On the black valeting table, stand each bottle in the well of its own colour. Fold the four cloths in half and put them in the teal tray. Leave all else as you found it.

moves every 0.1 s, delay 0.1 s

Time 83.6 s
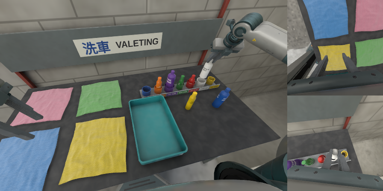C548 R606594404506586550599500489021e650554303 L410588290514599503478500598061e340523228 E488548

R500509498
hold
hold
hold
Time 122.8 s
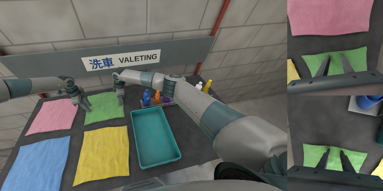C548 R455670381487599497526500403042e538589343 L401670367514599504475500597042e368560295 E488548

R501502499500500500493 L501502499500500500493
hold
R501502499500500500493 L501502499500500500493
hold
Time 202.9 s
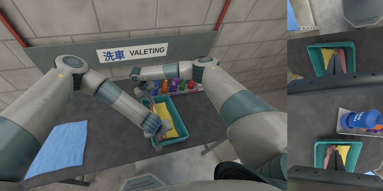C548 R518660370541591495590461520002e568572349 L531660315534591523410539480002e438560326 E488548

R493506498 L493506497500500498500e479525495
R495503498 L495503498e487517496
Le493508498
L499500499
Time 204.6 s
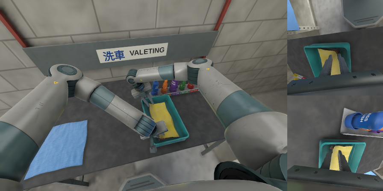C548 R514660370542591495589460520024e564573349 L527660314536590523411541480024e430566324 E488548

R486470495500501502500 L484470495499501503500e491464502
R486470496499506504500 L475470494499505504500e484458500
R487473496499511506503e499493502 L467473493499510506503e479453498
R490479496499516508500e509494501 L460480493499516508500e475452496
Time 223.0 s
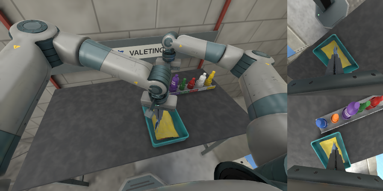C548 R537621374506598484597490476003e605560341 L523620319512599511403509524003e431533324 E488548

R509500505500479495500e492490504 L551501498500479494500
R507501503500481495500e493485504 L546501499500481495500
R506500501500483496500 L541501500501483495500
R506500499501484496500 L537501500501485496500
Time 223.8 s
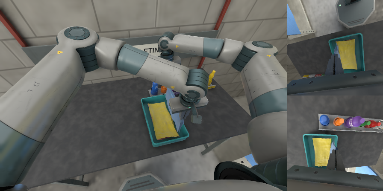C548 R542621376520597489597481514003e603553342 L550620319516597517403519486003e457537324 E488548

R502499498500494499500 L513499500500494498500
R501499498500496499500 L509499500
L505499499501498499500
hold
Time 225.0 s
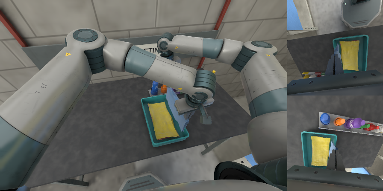C548 R543621376523597491596479521003e602553342 L555621320517597519404521479003e463538323 E488548

hold
hold
hold
hold
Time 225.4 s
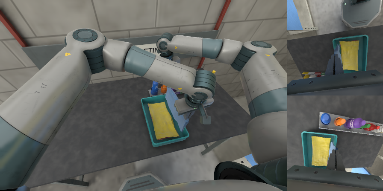C548 R543621376523597491596479521003e602553343 L555621320517597519404521479003e462538323 E488548

hold
hold
hold
hold
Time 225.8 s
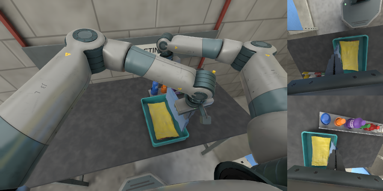C548 R543621376523597491596479521003e602553343 L555621320517597519404521479003e462538323 E488548

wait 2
R500500499501499500500 L499502499
R499503499 L499505499499499499500
R500507498 L499510499
R499512498 L498513499
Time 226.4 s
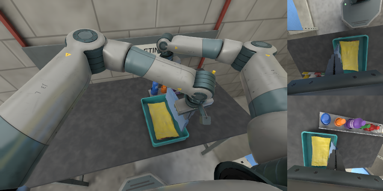C548 R543621376523597491595479522003e602553342 L555621320517597518404521479003e462538323 E488548

R499516498500500499500 L498516499
R499519498 L498519499501500499500
R498521498500500498500 L497522498
R496522498501500498500 L496523498501500498500
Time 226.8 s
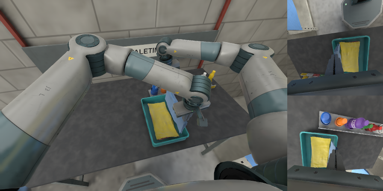C548 R543626376524597491595479522003e602555343 L555626320518597518405521478003e462542324 E488548

R492522497 L492522497
R489521496501500498500 L489521496500500498500
R485519496501500498500 L486518495500500498500
R483517496501500497500 L484517495501500497500
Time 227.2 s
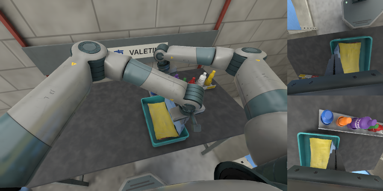C548 R541633375525596492595477521003e599559343 L553633320519596519405523478003e460547324 E488548

R482516495501500497500 L482516495501500497500
R482515495501500497500 L481516495501500497500
R482515495501500497500 L482516495500500497500
R482515495501500497500 L482515495501500497500e478512502
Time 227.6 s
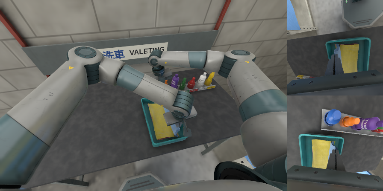C548 R536640374529596493594473521003e593562345 L548640318522596519406526478003e454551325 E488548

R482516494501500497500 L482516495501500496500e479513501
R482516495501500497500 L482516494e478514501
R482516495501500497500 L482516494500500496500e478516500
R482515495501500496500 L482515495501500496500e476515500
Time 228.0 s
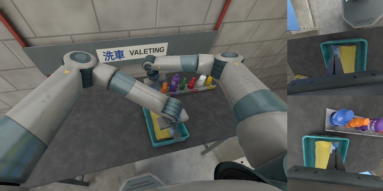C548 R530645373532595493593470521003e586566347 L542646317526594520407530479003e448556326 E488548

R482515495501500496500 L482516495501500496500
R482515495501500496500 L482516495501500497500
R483516495501500497500 L483516495501500497500
R483516495501500497500 L483516495501500497500
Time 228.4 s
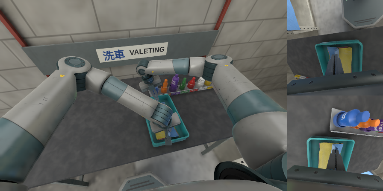C548 R525650372536593494592466520003e579569348 L537650316530593521408534479003e440560326 E488548

R484516496501500497500 L483517495501500496500
R484516495501500497500 L484516495
R486514496501500497500 L485515496500500497500e479514496
R488512496501500497500 L488512496500500497500
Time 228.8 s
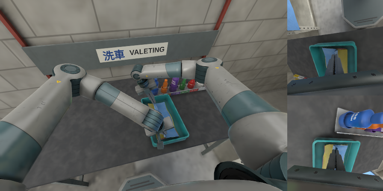C548 R519656371539592495590462520003e571572349 L532656315533592522410538479003e433567324 E488548

R491508497 L491509497
R493506497 L493506497501500498500
L496503498
hold
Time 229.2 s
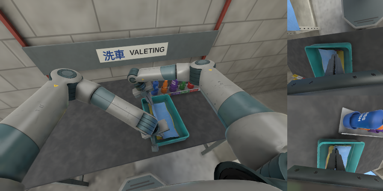C548 R516660370542591495589460520003e566575349 L529660314536591522411540479003e429571323 E488548

R499500499 L499500499500500500500
hold
hold
hold
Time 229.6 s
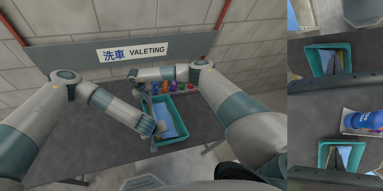C548 R516660370542591495589460520003e566575349 L528660314536591522411541480003e428571323 E488548

hold
R499499499500500499500
R499499499500500499521 L500499499500500500521
hold
hold
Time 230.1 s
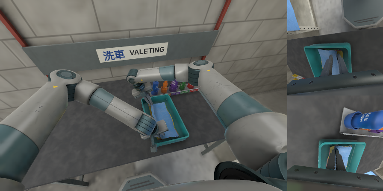C548 R516660370542591495589460520004e565575349 L528660314536591522411541480020e428571323 E488548

hold
R500497498 L499498498
R498494498 L498495498
R496490498 L495490498
R493485498500500501500 L493485498500500501500
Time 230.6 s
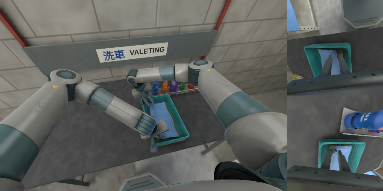C548 R516660370542590495589459520024e565575349 L528660314536591522411541479024e428571323 E488548

R489478497e494485503 L490479497500501502500e494477503
R486472496500500502500e491474505 L487472496e493470503
R484465496500501503508e492470505 L484465495500501504508e492462504
R484459498499502506500e500471504 L481459492499502506500e494454503
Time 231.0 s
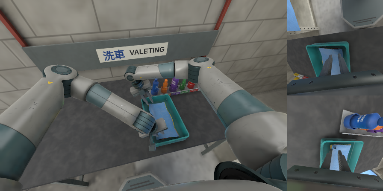C548 R513654369541591495590460520024e564571350 L525654313535591522410539480024e426565324 E488548

R486454501498504509514 L478454489499505509517
R491451503498507512500 L474452486498507512500e500434499
R500452504498508513512 L469453486498510514513
R513456502500508512500 L461458488497513514500
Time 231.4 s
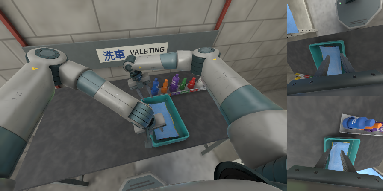C548 R508640369533594493593468517046e566561351 L519640310528594520407532484045e425549324 E488548

R528462499501506511510 L454466492497516512510
R541470495503505508500 L449475497498517509500e456461484
R549476492504504506510 L446482500498517507510e450471481
R553480491505503505500 L445487502498517506500e448477479
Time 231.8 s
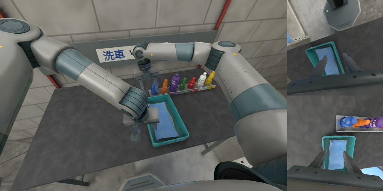C548 R515627370520598491598481510068e582555349 L505628308518597514402518498068e418531321 E488548

R555482491505503505510 L445489502498517506510e448480477
R555482491504503504500 L445489503498517506500e450482475
R555482490504503504510 L446488503498517506509e451484473
R555482490504503504500 L445489503498517506500e452486471
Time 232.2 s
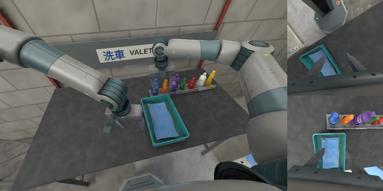C548 R533622368514599497599486505088e604552342 L487625309514599509402512517088e402523314 E488548

R555482490504503504509 L445489503498517506510e454488470
R555482491505503504500 L445489503498517506500e455489469
R553482491505503504509 L446488503498517506509
R552483491504503504500 L447489503498517506500
